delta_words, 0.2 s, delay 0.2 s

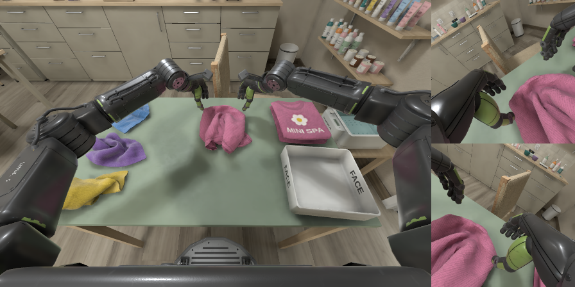R 111 426 547, -23 97 6, -14 -9 99, 51, tips 15 14 124, 21 80 125, 4 80 125, -13 80 121, -28 82 109. L -50 424 548, 23 97 4, -18 9 -98, 51, tips 15 -14 124, 21 -80 125, 4 -80 125, -12 -81 121, -28 -82 109. Base. Head 0 52. Camera 520, 0 79 61, 100 0 0

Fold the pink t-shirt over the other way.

R right 1 down 1 away 1 cw 8 tipleft 4 close 2t500501500i500499500m500499500r500499500l500499500 L right 2 down 2 away 8 ccw 5 tipright 3 close 2t500498500i500501500m500501500r500501500l500500500 B500500500
